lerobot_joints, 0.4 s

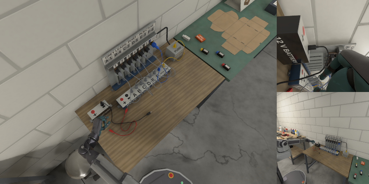R joints -25 72 154 -81 -72 58, 722 85 912, 10 -80 -59, 91 -17 39, 5, tips 15 30 122, 16 65 123, 7 35 85, -8 31 76, -18 31 69. Torso joints 696. Base. Camera 362 40 1949, 38 -20 -90, -50 -87 -2
{"j1.pos": -25.0, "j2.pos": 71.8, "j3.pos": 153.5, "j4.pos": -81.0, "j5.pos": -71.6, "j6.pos": 57.9, "grip.pos": 5, "thumb_x.pos": 15.1, "thumb_y.pos": 30.2, "thumb_z.pos": 122.1, "index_x.pos": 15.5, "index_y.pos": 64.7, "index_z.pos": 122.6, "middle_x.pos": 6.6, "middle_y.pos": 35.4, "middle_z.pos": 84.9, "ring_x.pos": -8.2, "ring_y.pos": 30.6, "ring_z.pos": 76.4, "little_x.pos": -17.9, "little_y.pos": 31.1, "little_z.pos": 68.5, "t1.pos": 695.8, "forward.pos": 0.0, "left.pos": 0.0, "turn_left.pos": 0.0}

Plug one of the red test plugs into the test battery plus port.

{"j1.pos": -25.8, "j2.pos": 70.1, "j3.pos": 145.4, "j4.pos": -78.0, "j5.pos": -87.2, "j6.pos": 85.2, "grip.pos": 5, "thumb_x.pos": 15.3, "thumb_y.pos": 30.3, "thumb_z.pos": 122.1, "index_x.pos": 15.5, "index_y.pos": 64.1, "index_z.pos": 122.7, "middle_x.pos": 6.6, "middle_y.pos": 36.0, "middle_z.pos": 86.9, "ring_x.pos": -9.2, "ring_y.pos": 31.6, "ring_z.pos": 77.4, "little_x.pos": -17.8, "little_y.pos": 31.5, "little_z.pos": 69.8, "t1.pos": 695.8, "forward.pos": 0.0, "left.pos": 0.0, "turn_left.pos": 0.0}
